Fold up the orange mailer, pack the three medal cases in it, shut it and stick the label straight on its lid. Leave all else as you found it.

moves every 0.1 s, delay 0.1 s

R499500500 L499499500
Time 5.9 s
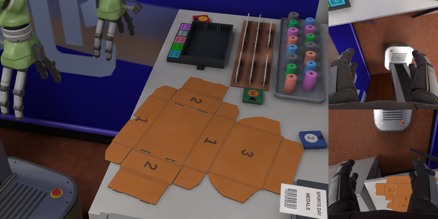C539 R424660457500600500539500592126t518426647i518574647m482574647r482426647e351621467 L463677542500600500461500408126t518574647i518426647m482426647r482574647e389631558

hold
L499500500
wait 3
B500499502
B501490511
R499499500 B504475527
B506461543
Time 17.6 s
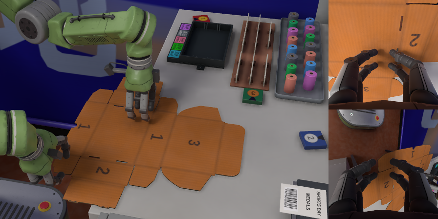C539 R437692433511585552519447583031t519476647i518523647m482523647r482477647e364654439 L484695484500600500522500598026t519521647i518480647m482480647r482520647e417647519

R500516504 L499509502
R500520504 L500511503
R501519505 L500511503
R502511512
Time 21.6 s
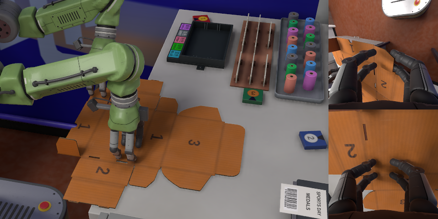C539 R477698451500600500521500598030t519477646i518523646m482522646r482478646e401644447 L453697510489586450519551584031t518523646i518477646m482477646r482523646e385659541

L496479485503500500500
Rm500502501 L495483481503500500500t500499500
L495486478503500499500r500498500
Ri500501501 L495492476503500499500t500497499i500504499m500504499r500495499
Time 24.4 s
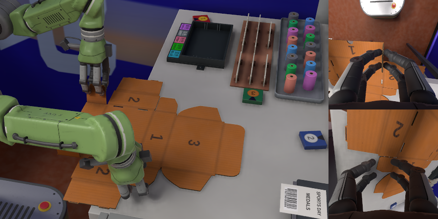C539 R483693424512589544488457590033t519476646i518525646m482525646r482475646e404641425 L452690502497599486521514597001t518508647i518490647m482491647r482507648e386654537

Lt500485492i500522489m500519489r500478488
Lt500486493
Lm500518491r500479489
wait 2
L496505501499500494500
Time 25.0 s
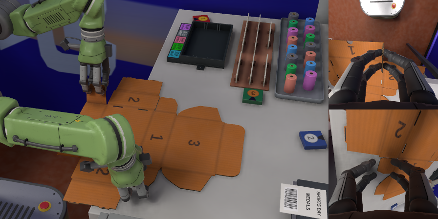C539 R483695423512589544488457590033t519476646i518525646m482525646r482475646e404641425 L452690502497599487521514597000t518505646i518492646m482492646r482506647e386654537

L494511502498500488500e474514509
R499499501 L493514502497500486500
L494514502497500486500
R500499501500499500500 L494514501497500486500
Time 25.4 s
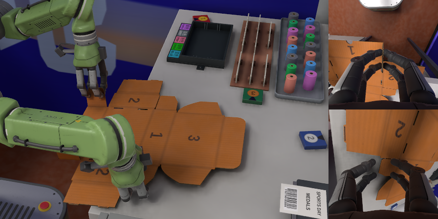C539 R483695423512589544488457590033t519476646i518525646m482525646r482475646e404642425 L451694502510598484523513596000t518505646i518492646m482492646r482505646e377659540

R501500502 L496513501497500487500
R501500507 L498508501498500492500
R501500512
R502499515 L499500500500500499500
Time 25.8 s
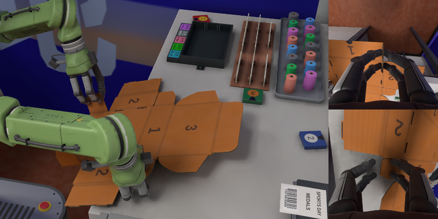C539 R484695425512589544488457590033t519476646i518525646m482525646r482475646e404641425 L450699503527594481525513596000t518505646i518492646m482492646r482505646e366662545

R503499515t500502500i500498500m500498500r500502500
R502500510i500496500m500496500r500504500
Rt499500500i500496500r500504500
R499499501t500499500i500496500m500502500r500504500
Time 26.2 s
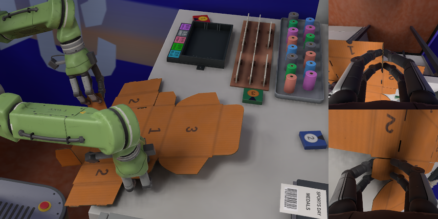C539 R485694430512589544488457590031t519477647i518523646m482523646r482477646e404642428 L450699503527594481525512596000t518505646i518492646m482492646r482505646e365662546

R499498500i500496500r500504500
R498497499i500496500r500504500
R498497499i500501500r500504500 Li500522489r500480490
R498496499500501500500r500504500
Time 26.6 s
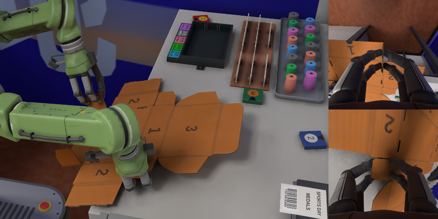C539 R485694430512589544488457590028t519475647i518519647m482525646r482482646e404642428 L450699503527594481525512596000t518505646i518492646m482492646r482505646e365662546

R498494499500502501500i500502500r500504500
R497493500500502501500r500504500
R497493501500502501500r500505500
R498494502500503501500r500505500
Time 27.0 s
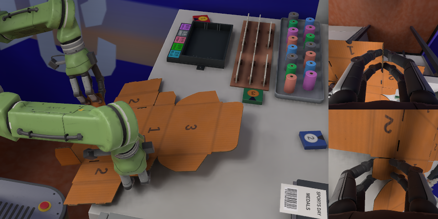C539 R484692430512589544490457590029t519475647i518521647m482525646r482486646e404642428 L450699503527594481525512596000t518505646i518492646m482492646r482505647e365662546

R498494502501503501500t500502499i500497499m500498500r500503499
R498495502501502501500t500508498i500489497m500490498r500509496
R499496501500502501500t500513496i500482493m500483494r500515492
R499498501t500513496i500482493m500482494r500516492
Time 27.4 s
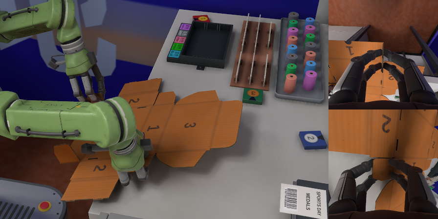C539 R484690430512589544494456590023t519478646i518517646m482522646r482491645e403642428 L450699503527594481525512596000t518505646i518492646m482492646r482505647e365662546

Rt500510497i500486495m500485495r500515493
Rt500505499m500489497r500516493
R499499500500500500500t500502500i500489496m500492498r500517492
Rr500517491
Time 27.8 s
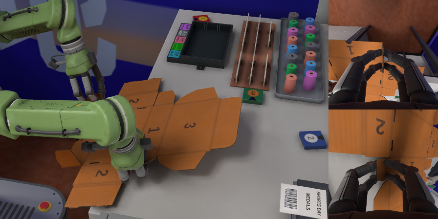C539 R484690430512589544496456590003t519490643i518508643m482511643r482495644e403642428 L450699503527594480525513596000t518506646i518492646m482492646r482506647e365662546

Ri500488495m500492497 Lt500489495i500517492m500513494r500485493
L499499501t500496498i500506498m500505498r500495498
L499498501t500501500i500499500m500499500r500501500
Lt500501500i500499500m500499500
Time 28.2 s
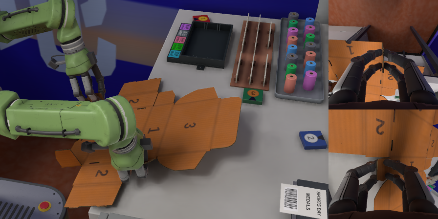C539 R483690430512589544496456590003t519489643i518508644m482511643r482495644e403642428 L450699503527594481525512596000t518506647i518492647m482491646r482506647e365662546

L499497501t500501500i500498500m500498500r500501500
L496488503t500502499m500498499r500502499
L494476505t500506499i500495499m500495499r500507499
Rr500517490 L496467507t500511500i500490499m500489500r500512499
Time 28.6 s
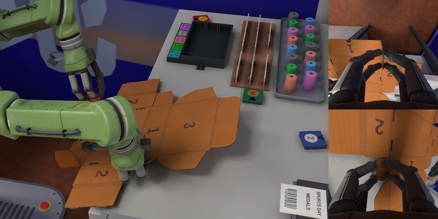C539 R484690430512589544496456590003t519489643i518508644m482511643r482495644e403642428 L449695504527594481525512596004t518509646i518489647m482489646r482509647e365662546

L504465509500501501500t500514500i500486500m500485501r500515500
Ri500490495 L523477508498503503500i500490500m500490501
L540491506496506505500t500506500
L548499505494508506500i500498500m500499500
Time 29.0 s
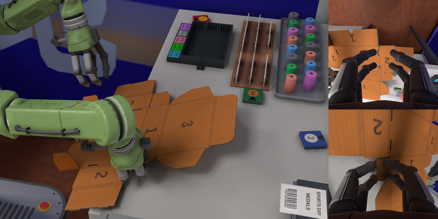C539 R483689430512589544496456590002t519489643i518507643m482512644r482495644e403642428 L455684507524594478528515595031t518523646i518477646m482476646r482523647e371659542

L549500505494509506500
Re500499500 L548500505494509506500e557492495
L548500504494509506500e557489498
Re500498500 L548502501493509506500e558486500
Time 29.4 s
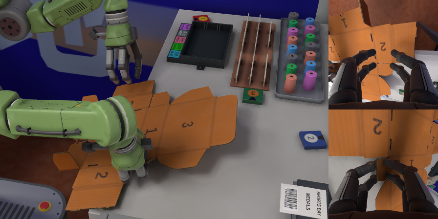C539 R484690430512589544496456590002t519489643i518507643m482512644r482495644e403641428 L476684508511594467538527588033t518524646i518476646m482476646r482525647e395656538

L548504497493509506500
L547506493494509505500
Rr500517490 L544505491494508505500
L526503494
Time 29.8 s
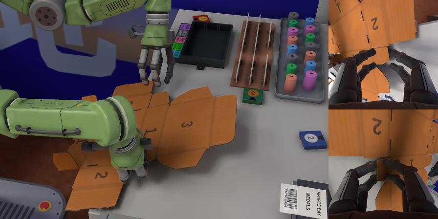C539 R483690430512589544496456590002t519489643i518507643m482512644r482495644e403641428 L496686506496590457547540579033t518525646i518476646m482476646r482525647e420648538

L508501498499501500500
hold
hold
hold
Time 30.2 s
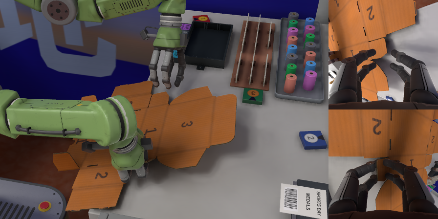C539 R483689431512589544496456590002t519489643i518507643m482512644r482496644e403641428 L501687505494589455548542577033t518525646i518476646m482476646r482525647e428643538

Ri500491496
hold
hold
Rr500517490
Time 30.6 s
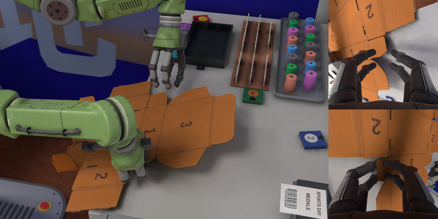C539 R484690430512589544496456590002t519489643i518507643m482512644r482496644e403641428 L501687505494589455548542577033t518525646i518476646m482476646r482525647e428644538

L499499500
hold
hold
Re502505500 L490507500e502498500
L482515500
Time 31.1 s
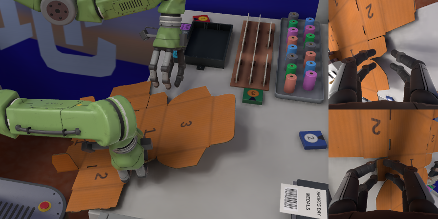C539 R483690430512589544496456590002t519489643i518507643m482512644r482496644e403641428 L501687505494589455548542577033t518525646i518476646m482476646r482525647e428644538

L483520500
L491519499
L496512494
L496504488
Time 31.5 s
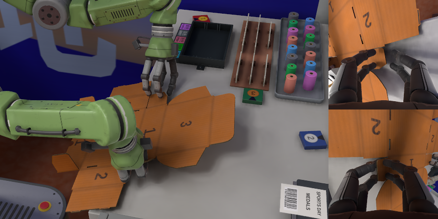C539 R483689430512589544496456590002t519489643i518507643m482512644r482496644e403642428 L495695505494589455548542577032t518524646i518476646m482476646r482525647e422647538

Rr500518490 L496501484
L495501484t500499501i500502500m500502500r500497500
Ri500492496 L496501489t500501501i500504500m500504500r500495500
Li500504500m500499500r500495500
